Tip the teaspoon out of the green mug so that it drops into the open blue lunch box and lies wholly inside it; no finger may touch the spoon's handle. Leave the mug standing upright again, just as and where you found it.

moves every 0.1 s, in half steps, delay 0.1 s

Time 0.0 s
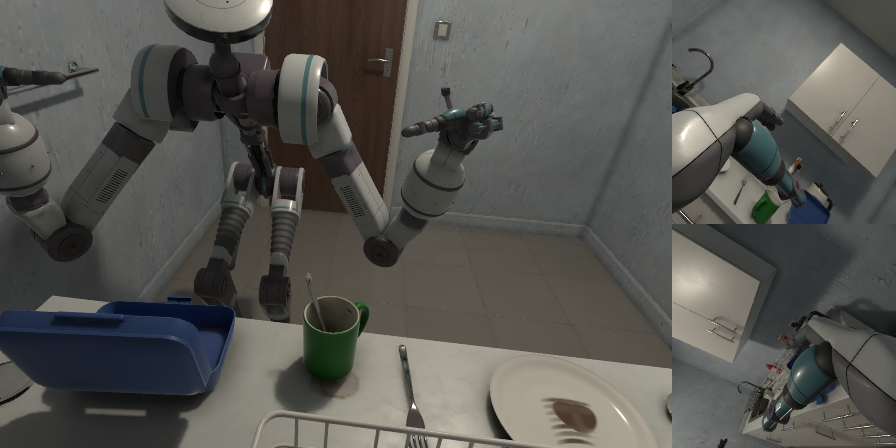C530 R375541417598494482482506402119t521486652i530630654m506630655e322655487 L549551429422497437442540571119t521513652i530370654m506370654e548670519

hold
L497502486503500499500t500497501i500503501m500504500
L492506464508500495500t500496501i500505501m500505500
L485512438513500494500t500496501m500505500
L479518418520500491500t500496501i500504500m500504500
L473524402524500489500t500495501i500501500m500501500e554462475
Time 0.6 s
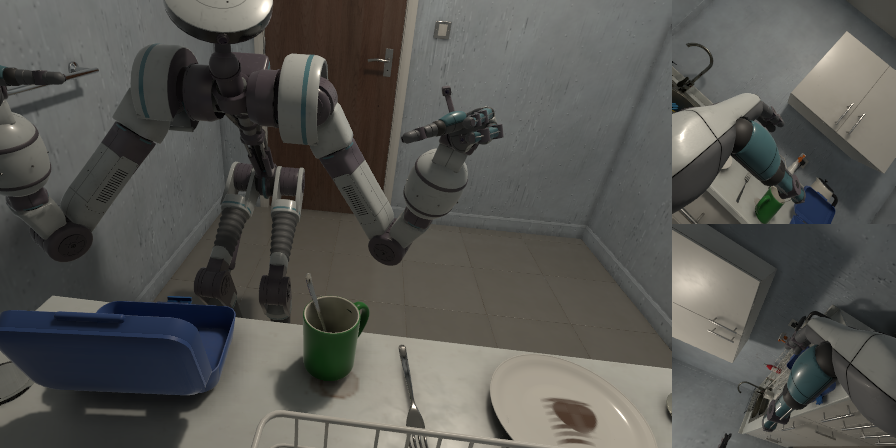C530 R375541417598494482482506402119t521486652i530630654m506630655e322655487 L547553420422503438443537573113t522509653i530376655m506375654e552667518

L470528395525498487500t500490502i500505501m500503500e556456467
L468536394525498487500t500499500i500501500m500501500e555454466
L465540395527498487500t500497500i500504500m500503500e558448466
L465546399529498485500t500504499i500498499m500499500
L463550403529498485500m500499500
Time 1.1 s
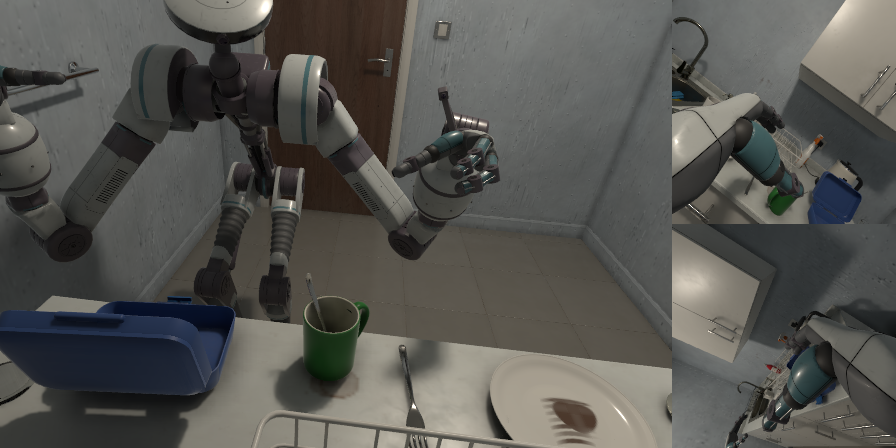C530 R375541417598494482482506402119t521486652i530630654m506630655e322655487 L537564392424528442447525581104t522503654i530380655m506378654e569653508

L458560409530498486500m500499500
L455566414530498486500
L454574423530498486500
L451580431530500483500e524456458
L453582444529500485500
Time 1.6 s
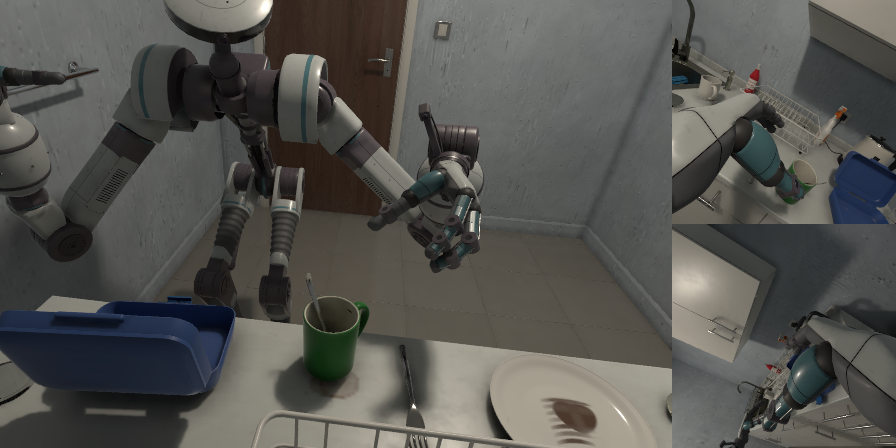C530 R375541417598494482482506402119t521486652i530630654m506630655e322655487 L527580374428549451449511585108t521506654i530378654m506377654e577642501

L455580455525498487500
L462570471521498490500
L470556481515500491500
L480536490510500495500
hold
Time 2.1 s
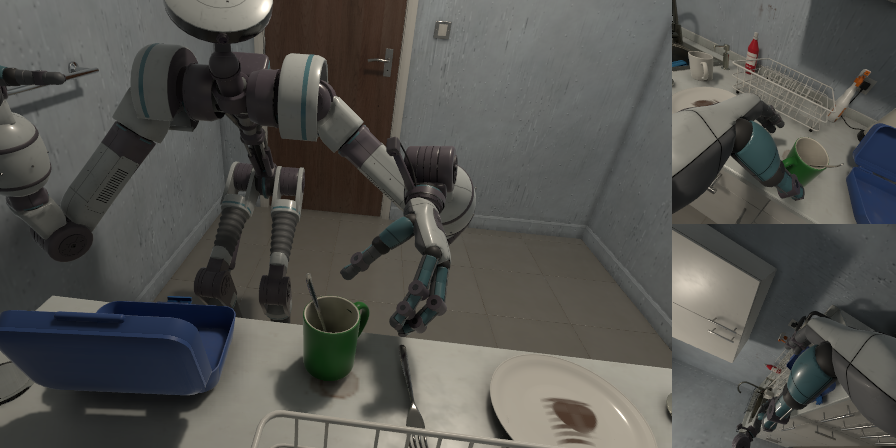C530 R375541417598494482482506402119t521486652i530630654m506630655e322655487 L518598366434564461450501586108t521506654i530378654m506377654e579636493

hold
hold
L500500500
L497502498t500499500i500503500m500502500
L489510495t500496500i500506500m500505500
L477518488i500506500m500505500
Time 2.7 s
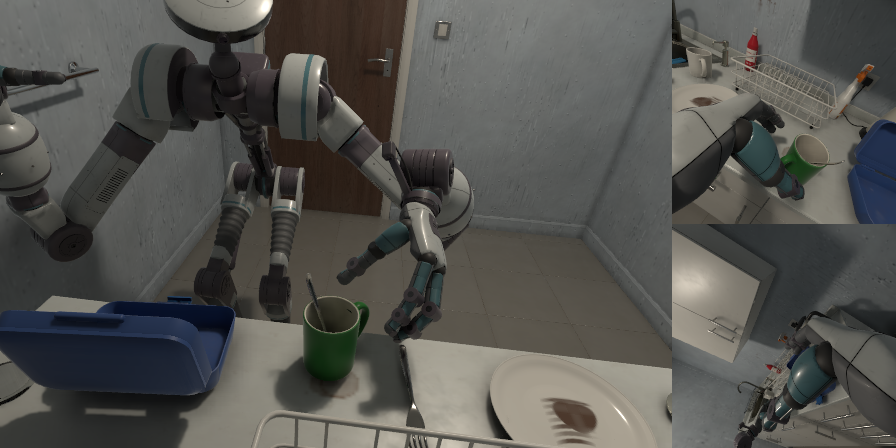C530 R375541417598494482482506402119t521486652i530630654m506630655e322655487 L517599365434564461449500586106t522505654i530380654m506378654e579636492

L462530478t500497499i500506500m500505500
L453536473t500497499i500506500m500505500
L455534474t500496500i500506500m500505500
L465526480t500494500i500506500m500505500
L474518486t500494500i500506500m500505500
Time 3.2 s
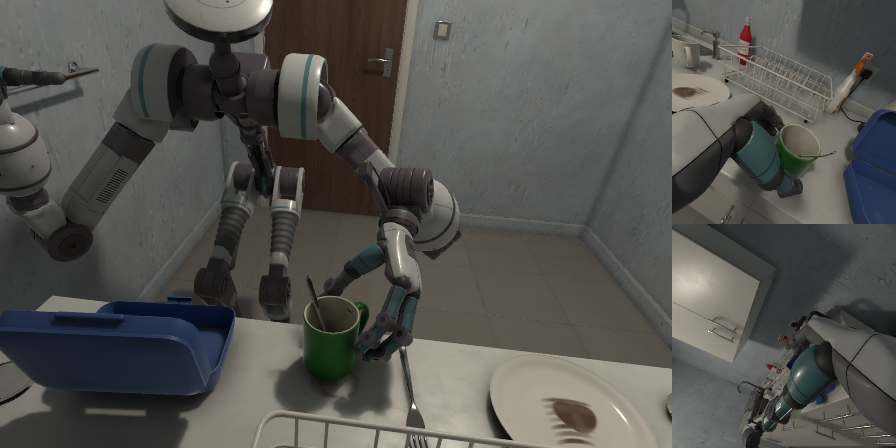C530 R375541417598494482482506402119t521486652i530630654m506630655e322655487 L507607360434564461449500586088t522498653i530391654m506387654e573641487

L479516489t500495500i500506500m500505500
L485512490t500495500i500501500m500505500
L490508494t500495500m500505500
Lt500495500m500505500
L499500502t500495500m500505500
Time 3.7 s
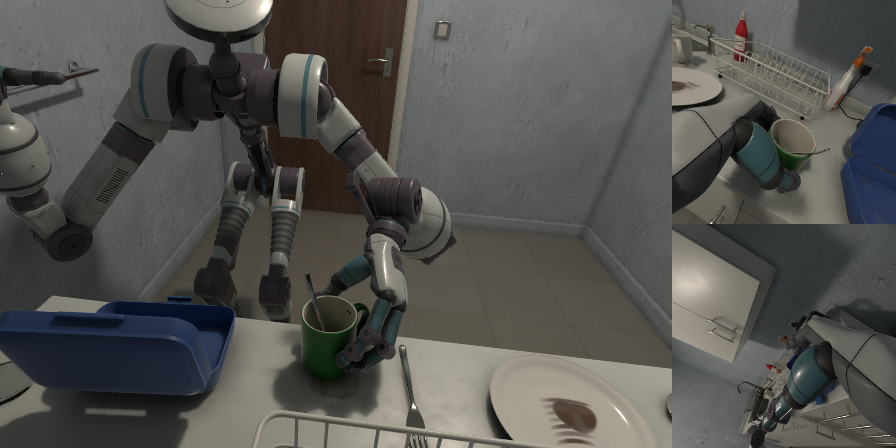C530 R375541417598494482482506402119t521486652i530630654m506630655e322655487 L503610358434564461449500586075t522490653i530394654m506395654e571643485

Lt499500500m500505500
L500500500t500493500i500506500m500502500
Lt501479499i500514500m500506499
Lt502466495i500521498m500510498
Lt502464495i500521498m500511498
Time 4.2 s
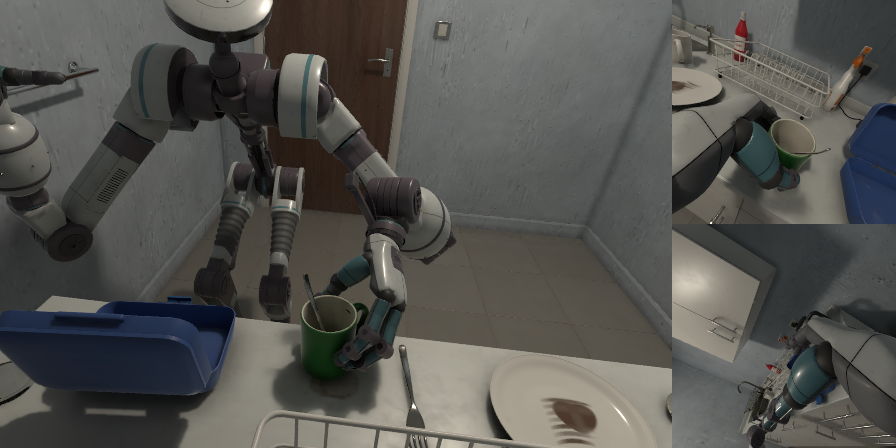C530 R375541417598494482482506402119t521486652i530630654m506630655e322655487 L503610358434564461449500586070t522488653i530396655m506397654e571643485

Lt502464494i499523497m500513498
hold
hold
L497480501499500497500
L496460500499500494500
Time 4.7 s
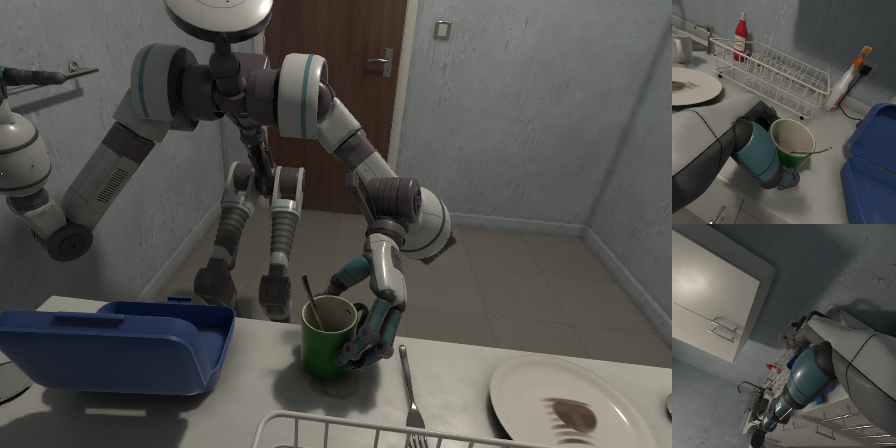C530 R375541417598494482482506402119t521486652i530630654m506630655e322655487 L503609358434565461449500586070t521487653i529397654m506397655e571642484

L491446499498502485500
L487448499497504475500
L482452498495506466500
L481458497496506462500
L478464498495506459500
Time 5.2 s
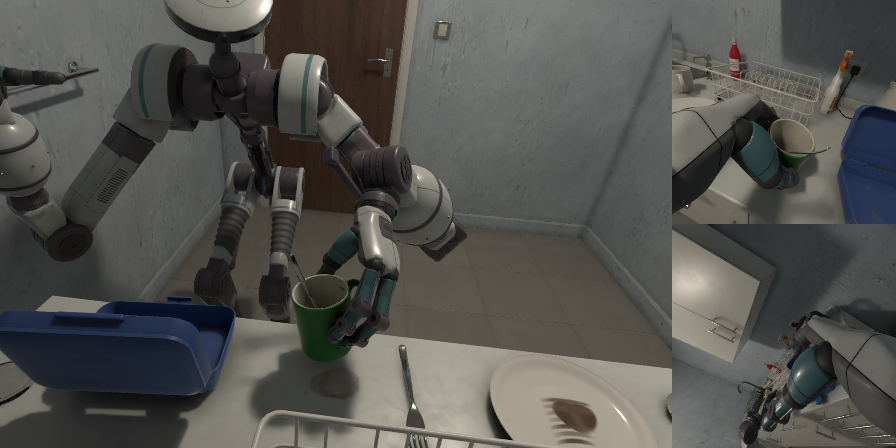C530 R375541417598494482482506402119t521486652i530630654m506630655e322655487 L500598357449577461454514588070t521487653i529397654m506397655e574631473

L476468497495506459500
L474470496496506462500
L471472493496506462500
L468476494496506462500
L464480494496506462500
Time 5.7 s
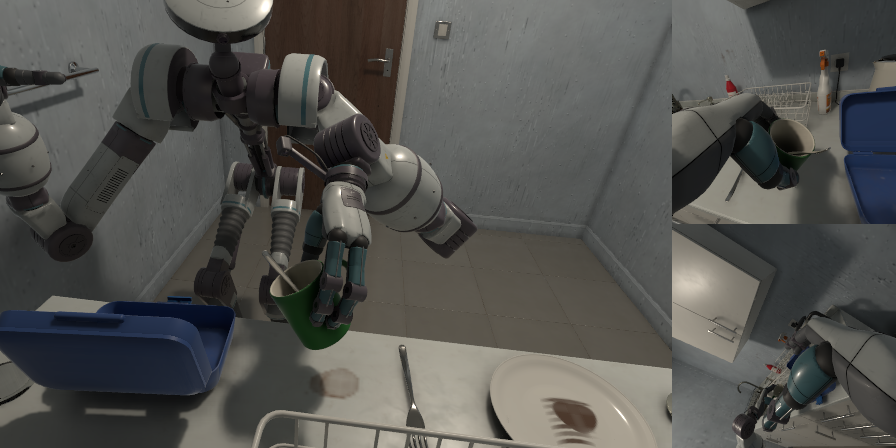C530 R375541417598494482482506402119t521486652i530630654m506630655e322655487 L495592356476588459466532589070t521487653i529397654m506397655e572620460

L461482494497508460500
L458482492497508460500
L456486491497506460500
L450492492498506463500
L449498491499506464500
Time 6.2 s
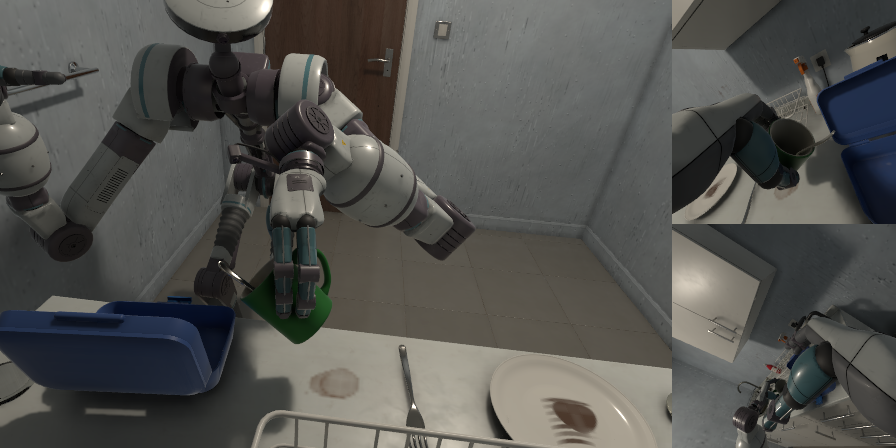C530 R375541417598494482482506402119t521486652i530630654m506630655e322655487 L487589354502590457482542589070t521487653i529397654m506397655e566615450

L449502491499506468500
L453504492498506473500e467484462
L460506496498506480500e475488472
L478502498e485492483
Le494496494
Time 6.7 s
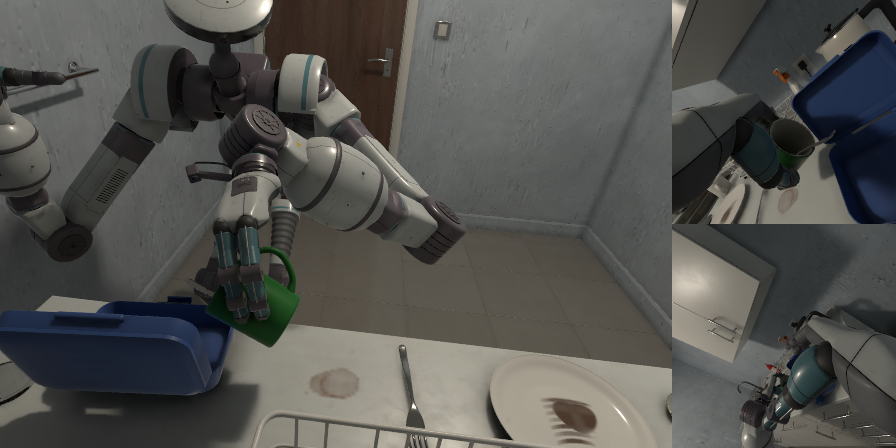C530 R375541417598494482482506402119t521486652i530630654m506630655e322655487 L476590352521587456497546589070t522487653i529397654m506397655e557611439

L500498500500500500500
hold
hold
L493500503498500492500
L488502504496500483500
L480502506496500473500
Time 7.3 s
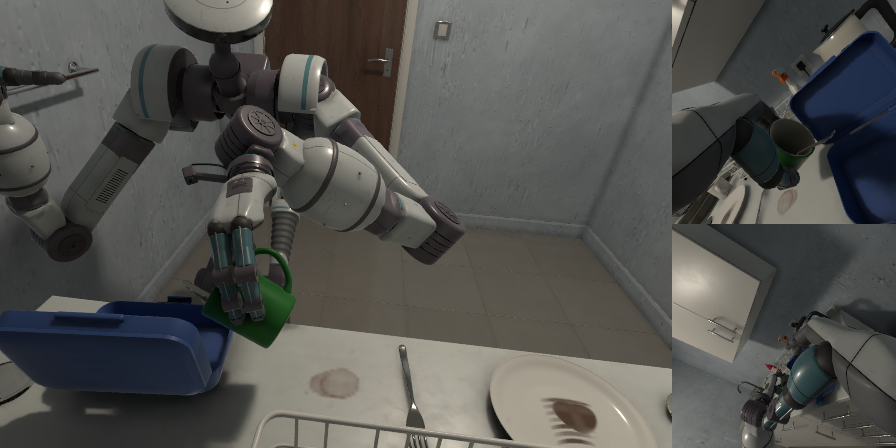C530 R375541417598494482482506402119t521486652i530630654m506630655e322655487 L475590352524586455499547588070t522487653i529397654m506398655e555610438

L475502505494500468500
L472504506492500464500
L470506507493500462500
L471506508493500462500
L472506506493500462500e475480477
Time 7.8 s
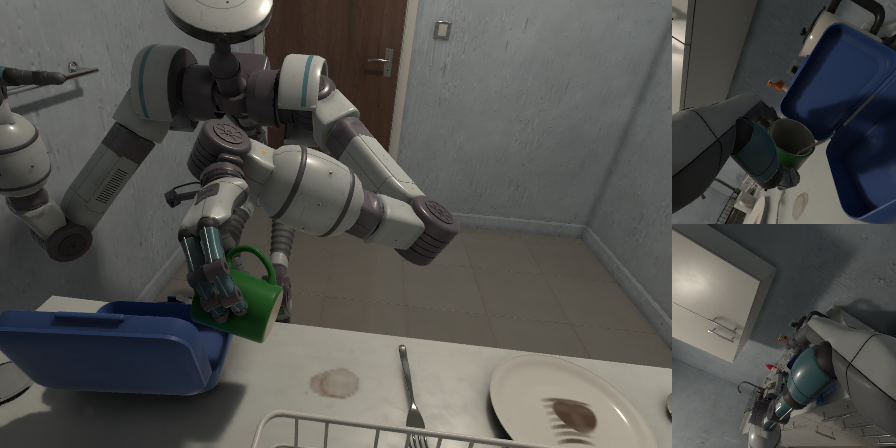C530 R375541417598494482482506402119t521486652i530630654m506630655e322655487 L470591353548572450513550585070t522487653i529397654m506398655e549607432

L475506505494500465500e480480480
L476504504494500465500e480480480
L478504505494500465500e483482482
L481504504492500464500
L481504504492500464500
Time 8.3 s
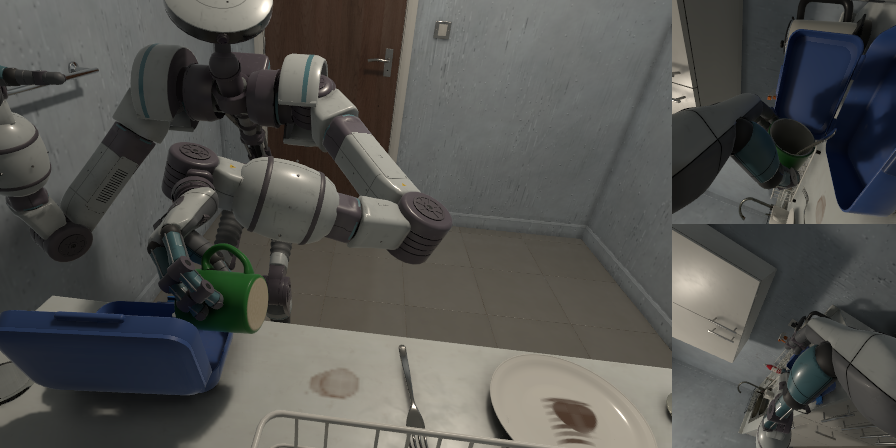C530 R375541417598494482482506402119t521486652i530630654m506630655e322655487 L465592354567551446529549582070t522487653i529397654m506398655e545602428

L481504504494500465500
L481502504494500468500
L483502504496500473500
L488504504497500479500e489488491
L492502502496500483500t500464493e495484492
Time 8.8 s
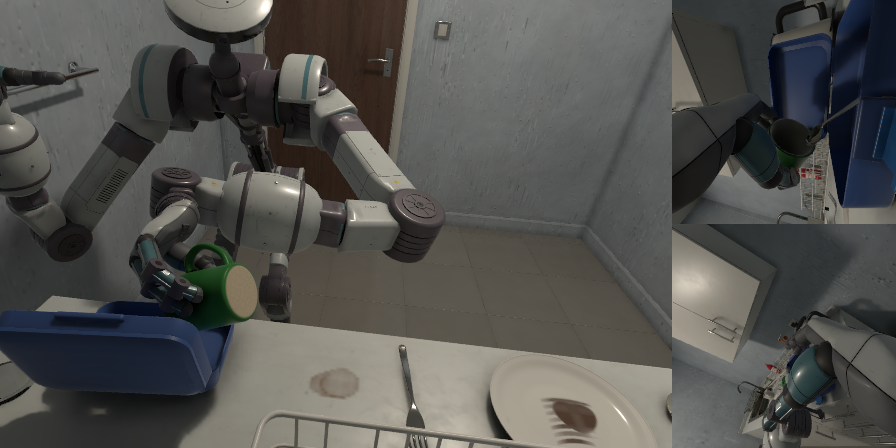C530 R375541417598494482482506402119t521486652i530630654m506630655e322655487 L461592355577529443541545579070t522487653i529397654m506398655e541601425

L494500501
hold
hold
hold
L517494496502500508500
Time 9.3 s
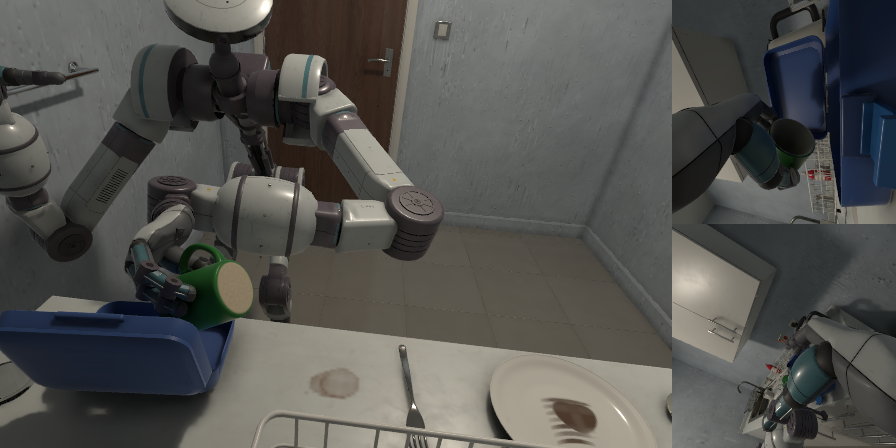C530 R375541417598494482482506402119t521486652i530630654m506630655e322655487 L460592355579522443544543579070t522487653i529397654m506398655e541599424

L535492494503500518500
L552490493502498530500
L558492494503498535500
L555490495503500540500e550508534
L553492498503500540500e550506534
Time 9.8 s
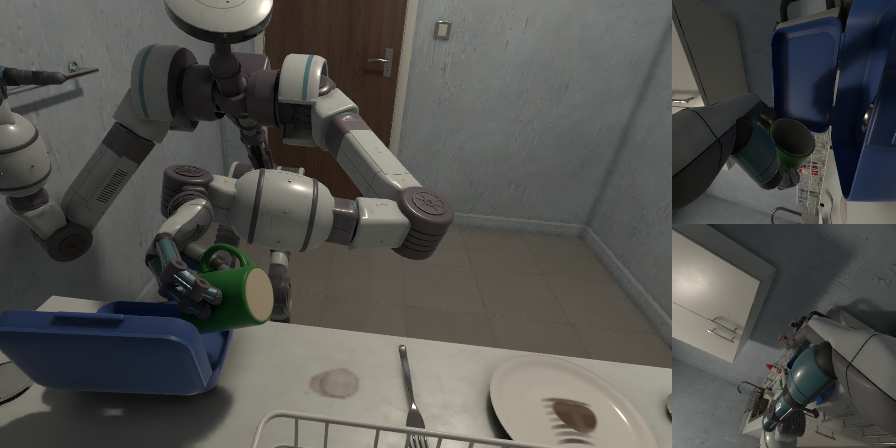C530 R375541417598494482482506402119t521486652i530630654m506630655e322655487 L470591354573540445534549580070t522487653i529397654m506398655e550601430

L549492501503498540500e545508533
L545496500503498540500e542512534
L542498501503498540500e540512535
L541502503505498541500e538512536
L538500503505498541500e538512536
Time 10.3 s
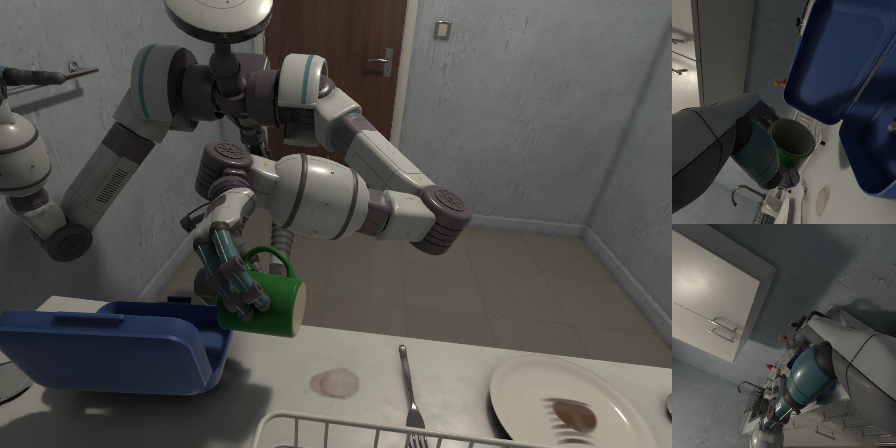C530 R375541417598494482483506402119t521486652i530630654m506630655e322655487 L481592353554565447514555582070t522487653i529397654m506398655e561604439

L537500505503498540500e537512538
L535502505503498540500e537512538
L534502503503498540500
L531504503505498541500
L531506503505498541500
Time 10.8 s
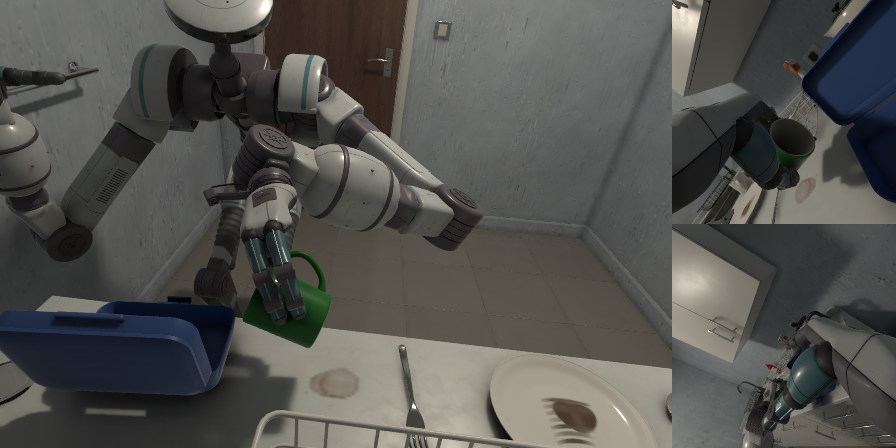C530 R375541417598494482483506402119t521486652i530630654m506630655e322655487 L488593354531581451495553585070t521487653i529397654m506397655e568606447

L530506505503498540500
L530506505503496540500e535508546
L527508506503496540500e533508545
L526508504503496540500e532508547
L524512503505498541500
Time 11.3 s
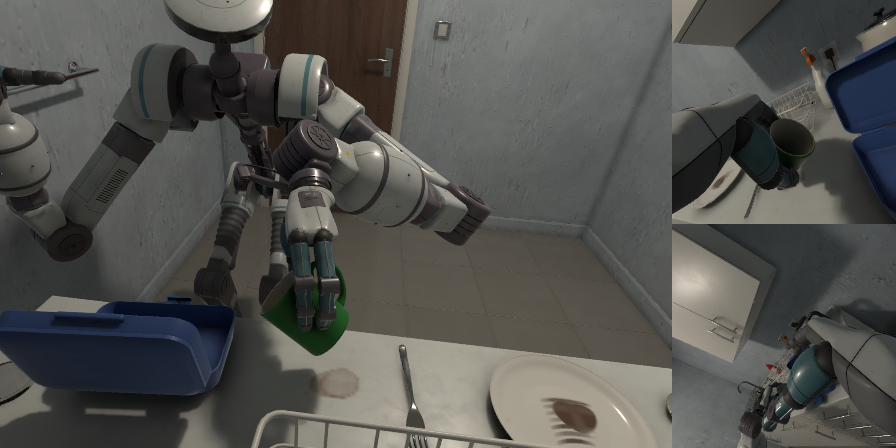C530 R375541417598494482483506402119t521486652i530630654m506630655e322655487 L495596355498589455474543586070t521487653i529397654m506397655e578610460

L524510503505498541500
L523514505505498541500
L523514505503496540500
L521516504503496540500
L518516505505496541500e524508548
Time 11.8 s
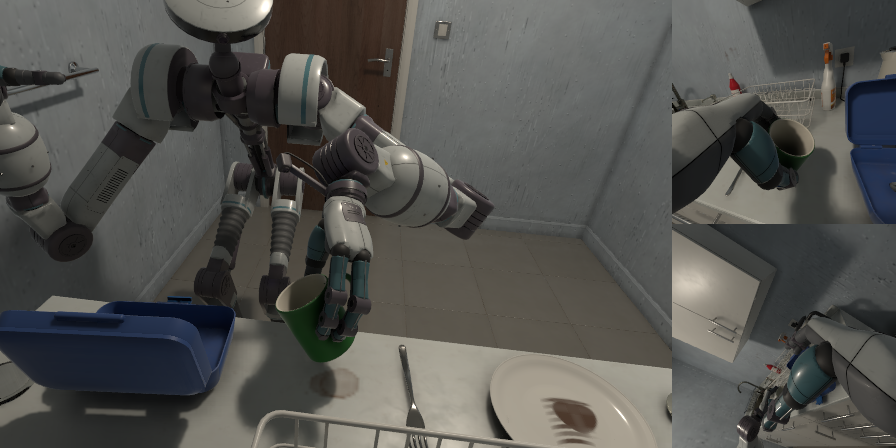C530 R375541417598494482483506402119t521486652i530630654m506630655e322655487 L499600356468585458459527587070t520487653i529397654m506397655e584613472

L518518505505498541500
L518518505505498541500
L517520504503496535500
L512520503504496531500
L508522503503498525500
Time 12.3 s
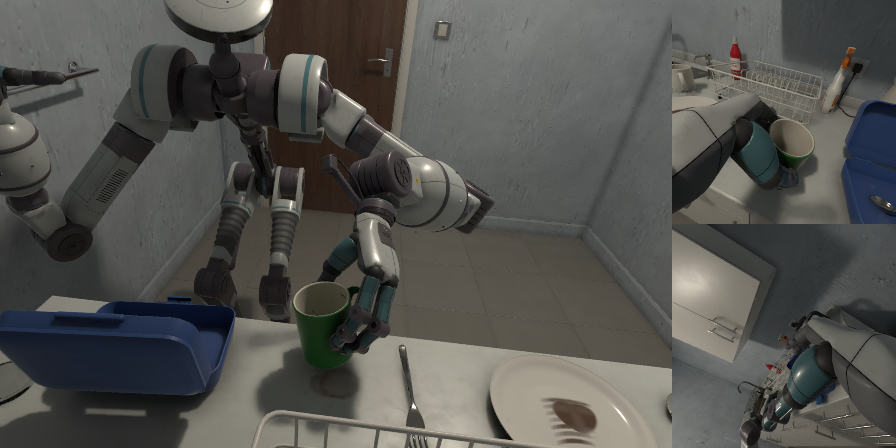C530 R375541417598494482482506402119t521486652i530630654m506630655e322655487 L502603357444572460451509587070t520487653i529397654m506397655e588615482

L508524503502500520500
L508524503502500511500
L505522503
L502516501
L499510502
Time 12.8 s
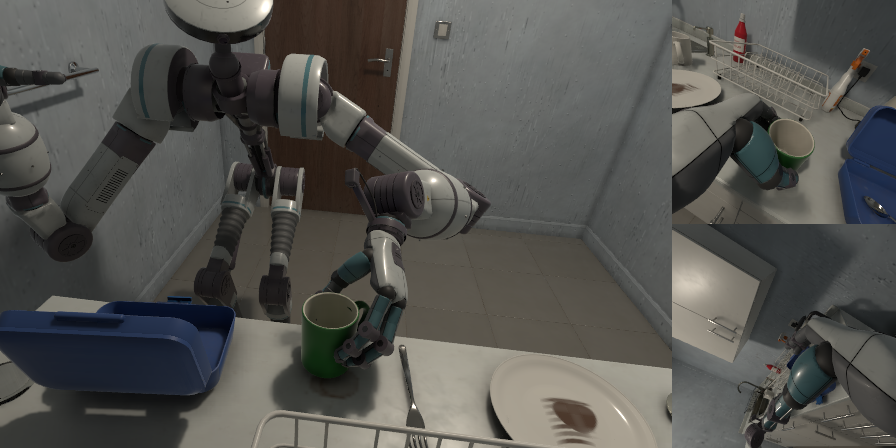C530 R375541417598494482482506402119t521486652i530630654m506630655e322655487 L503609358434564462450500586070t520487653i529397654m506397655e589619488

L500504500
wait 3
Lt501482498i500512499m501507499
L500502500t500499500i500501500m500501500
Lt500501500i500499500m500499500
L500500500
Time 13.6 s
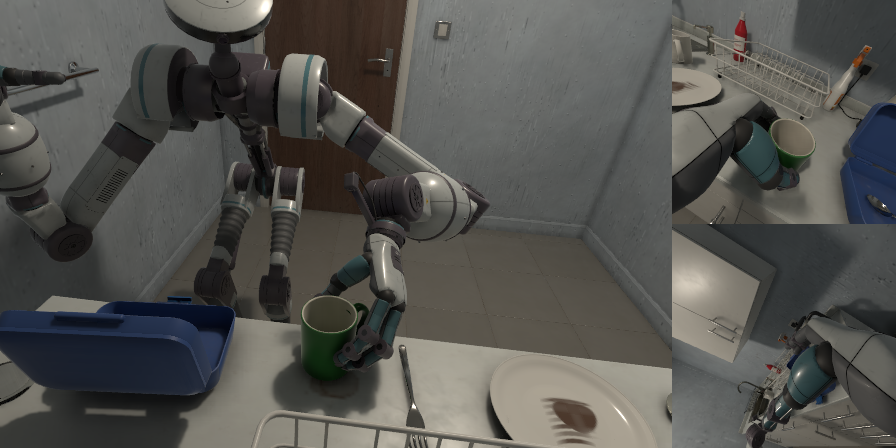C530 R375541417598494482482506402119t521486652i530630654m506630655e322655487 L503610358434565462449500586074t521490653i530395654m506396655e589620488

L502500501t499499500i500499500m500499500
L502498501t499500500i500499500m500499500
L505496503t499504500i499495500m500495500
L507494504t500508500i500491500m500492500
L512492508t500509500i500490500m500490500e513484513
L519486512t501509500i500490500m500490500e519476519
L536472521t500509500i500491500m500490500e531462534
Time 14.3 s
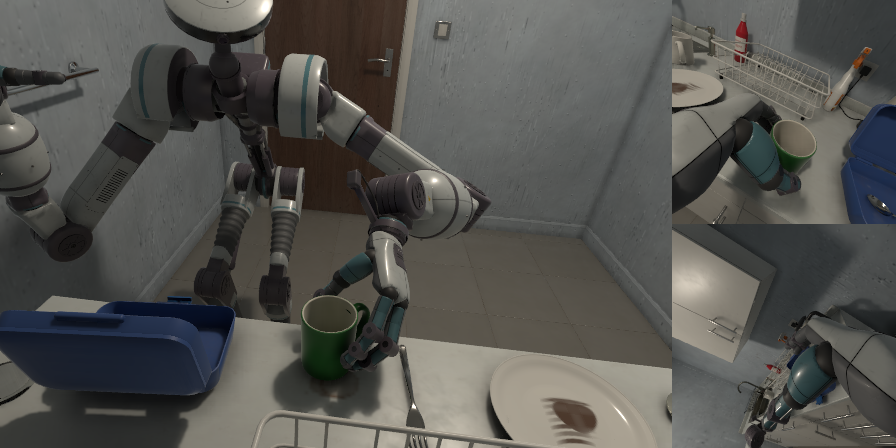C530 R375541417598494482483506402119t521486652i530630654m506630655e322655487 L505609359434565461449500586093t521498653i530384655m506386655e591617491

L550458530t500508500i500493500m500492500e540444545
L560444536t500504500i500497500m500496500
L561434539500500500500i500501500
L559428538
L554428534
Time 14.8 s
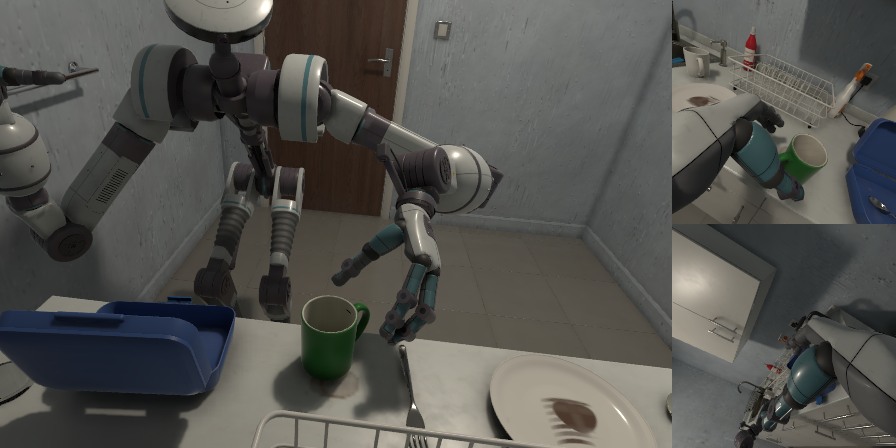C530 R375541417598494482483506402119t521486652i530630654m506630655e322655487 L518596367434564461449500586109t521507653i530377655m506377655e600602503

L543442525
L530460517
L515480507
hold
L500500500
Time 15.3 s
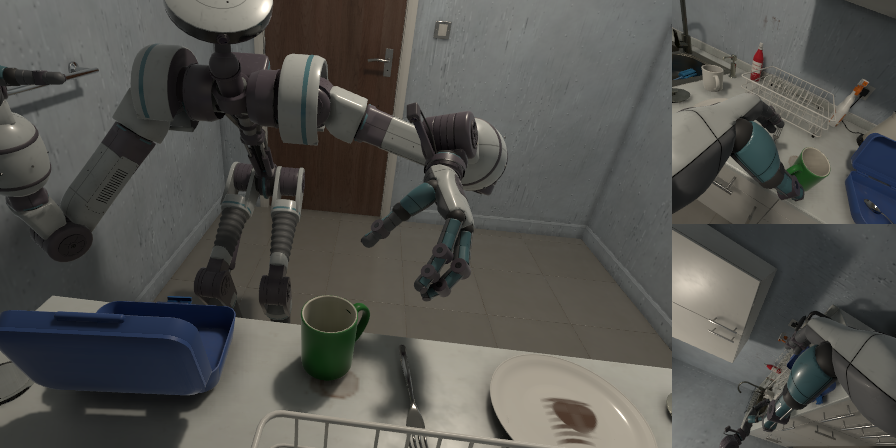C530 R375541417598494482483506402119t521486652i530630654m506630655e322655487 L526585371434564461449500586109t521507653i530378655m506377655e602600506

hold
hold
hold
hold
hold
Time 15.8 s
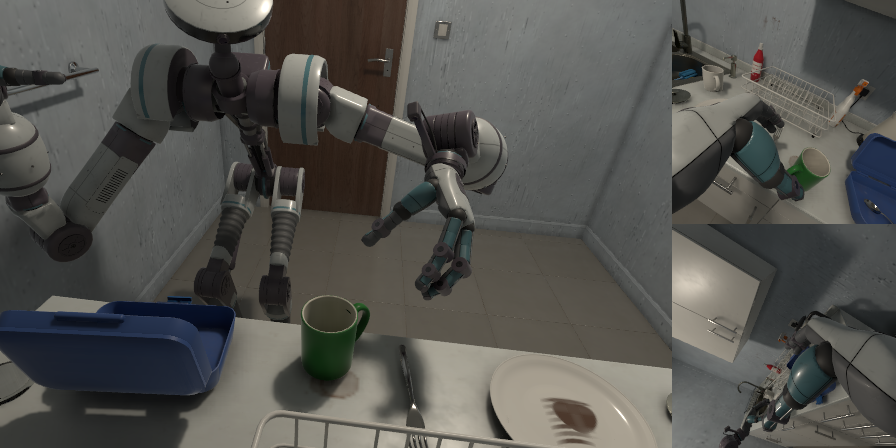C530 R375541417598494482483506402119t521486652i530630654m506630655e322655487 L526585372434564461449500586109t521507653i530378655m506377655e602600506

hold
hold
hold
hold
hold
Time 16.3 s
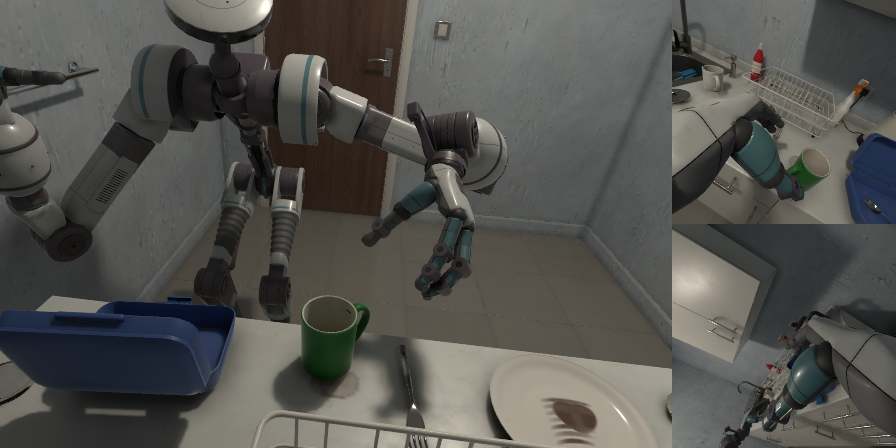C530 R375541417598494482482506402119t521486652i530630654m506630655e322655487 L526585371434564461449500586109t521507653i530378655m506377655e602600506

done
